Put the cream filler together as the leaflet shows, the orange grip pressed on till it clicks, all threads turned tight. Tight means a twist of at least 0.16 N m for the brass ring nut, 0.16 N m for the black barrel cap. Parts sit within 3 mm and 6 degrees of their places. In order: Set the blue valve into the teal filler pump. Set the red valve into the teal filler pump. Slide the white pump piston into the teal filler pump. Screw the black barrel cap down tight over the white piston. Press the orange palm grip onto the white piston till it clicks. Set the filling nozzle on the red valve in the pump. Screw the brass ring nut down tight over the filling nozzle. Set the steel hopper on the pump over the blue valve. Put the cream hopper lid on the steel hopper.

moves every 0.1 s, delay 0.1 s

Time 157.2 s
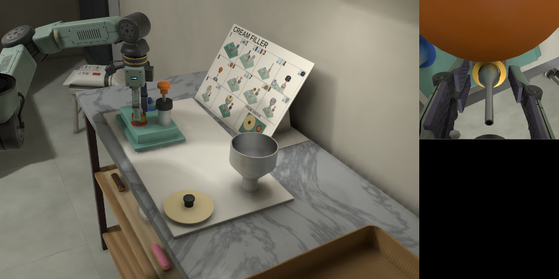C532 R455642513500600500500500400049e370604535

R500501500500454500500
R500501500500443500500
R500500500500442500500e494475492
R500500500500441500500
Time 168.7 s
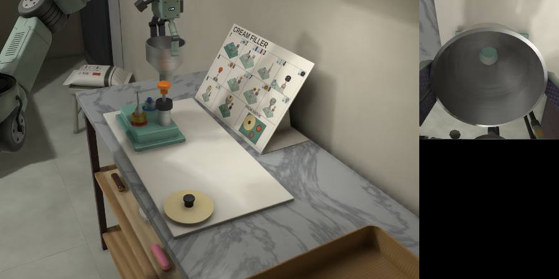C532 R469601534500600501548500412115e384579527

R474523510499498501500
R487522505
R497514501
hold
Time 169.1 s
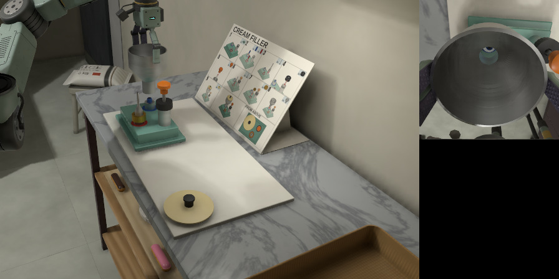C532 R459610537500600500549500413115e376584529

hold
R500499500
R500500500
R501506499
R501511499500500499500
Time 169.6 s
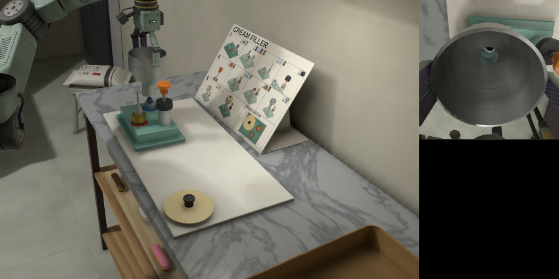C532 R459611537500600500550500413115e376584529

R500513500
R499511500
R500511500
R501510500e496501500
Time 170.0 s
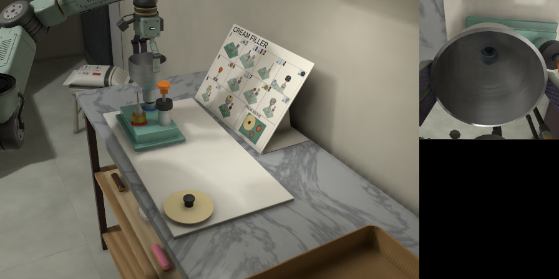C532 R459616537501600500549499413115e375587531

R500510500e496501500
R500510500e497504501
R500510500
R500508500
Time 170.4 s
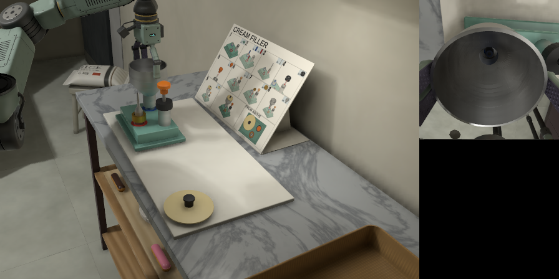C532 R460621537501600500549499413115e374588531

hold
hold
hold
R500500500500500500510
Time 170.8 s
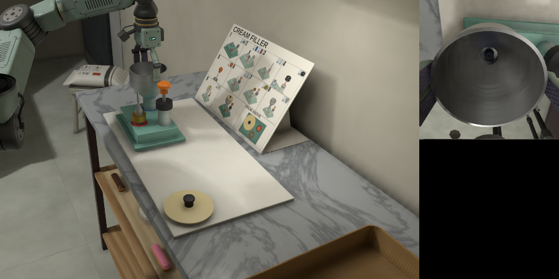C532 R460622537501600500550500413115e373589531

hold
R500499500
R500497500
R500485499
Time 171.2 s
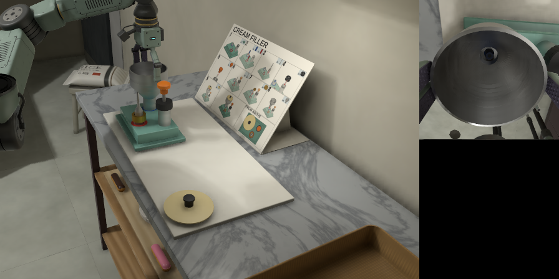C532 R460622537501600500550500413120e374589531

R501474496
R507472479
R514479461
R517489450
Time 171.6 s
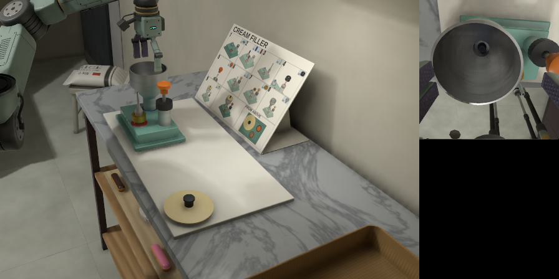C532 R463612529501600500550500413120e378583529

R518496445
R518499445e521486493
R519501444e523484491
R519502444e530494495
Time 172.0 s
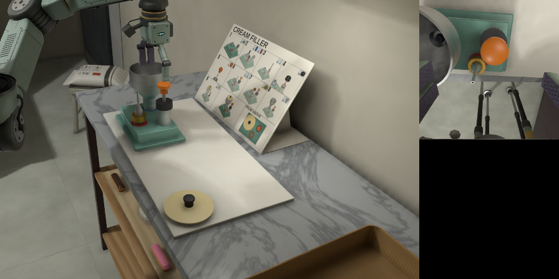C532 R470611506501600501550500413120e386577526

R519503445e537503498
R519504445499500500500
R519506446e540501492
R518507445e543505491
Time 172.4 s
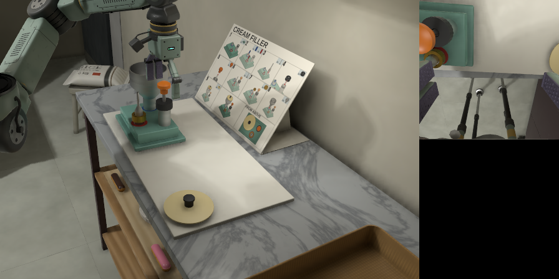C532 R479612483500600501550500413120e402577524

R519509446e543504488
R519512446e547509487
R518514447e545509484
R517518449
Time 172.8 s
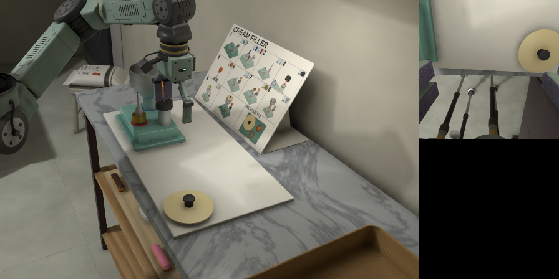C532 R487617460500600500550500413120e422580518

R517522450
R516527454e540516481
R515534457e540523482
R513543465499500500500e532523486
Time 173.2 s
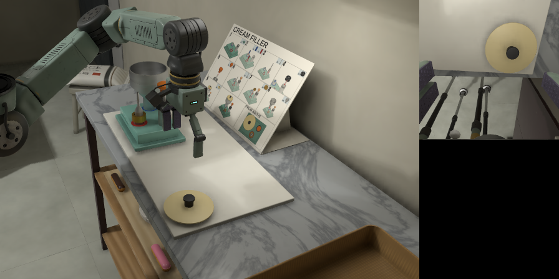C532 R494629440500600500550500413120e438585509

R509547474
R505541486
R502532495
R500518500
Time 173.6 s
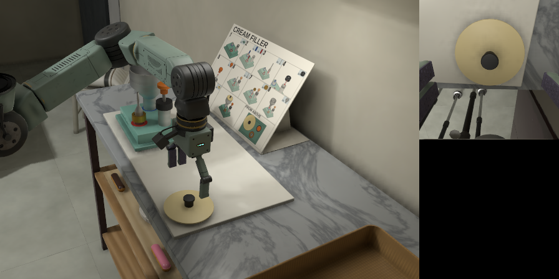C532 R496646433500600500550500413120e445592507

hold
R500500500
hold
R501500500500500500460
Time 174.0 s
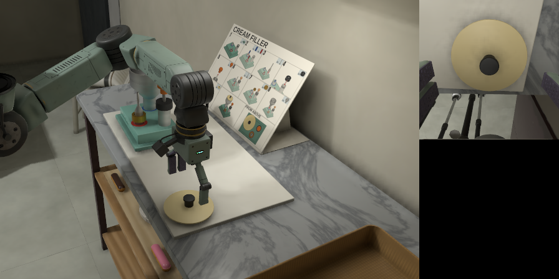C532 R496647433500600500550500413120e445592507

R500503500500500500460
R500506500500500500460
R500510500500500500460
R500512501500500500460
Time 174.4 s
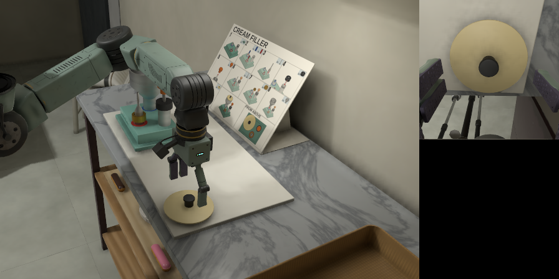C532 R496649433500600500550500413097e445594508

R500513500500500500460
R500512500500500500460
R500509500500500500468
R500506500
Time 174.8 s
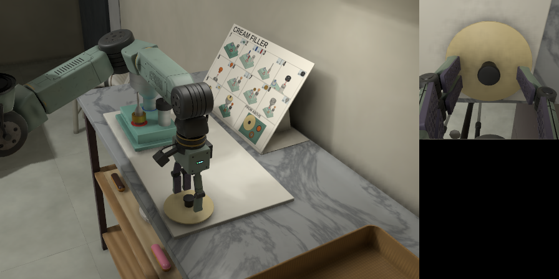C532 R496654433500600500550500413060e446596508

R500503500
hold
hold
R500500500500500500475
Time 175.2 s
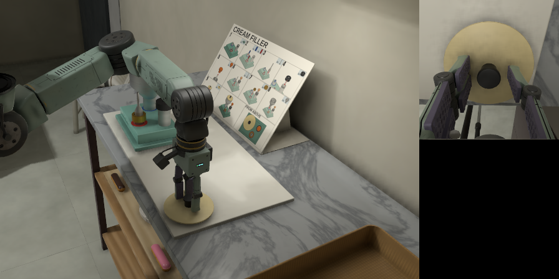C532 R496655433500600500550500413046e446596508

hold
hold
hold
hold
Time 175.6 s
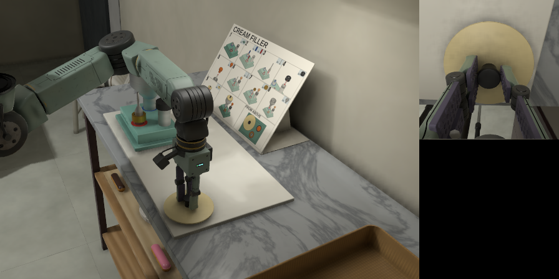C532 R496655433500600500550500413026e446596508

hold
R500498500
R499486501500500500494
R499472502
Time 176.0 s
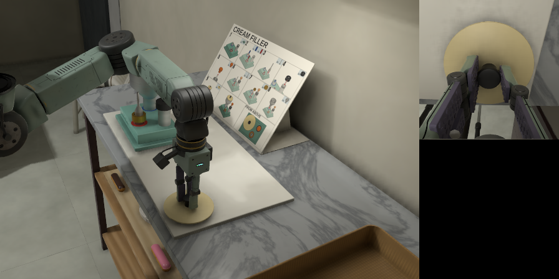C532 R496653433500600500550500413026e446595508

R496459505
R493452509
R489449516
R485453522
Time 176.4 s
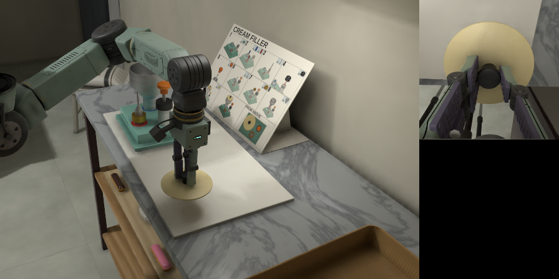C532 R493634437500600500550500413026e440587509

R481459529
R478464534
R477470538
R477474541
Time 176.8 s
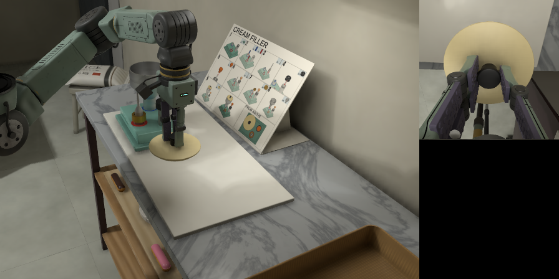C532 R484618451501600500550499413026e428583517

R477478544
R478481546
R479485547501500501500
R480487549e459498514
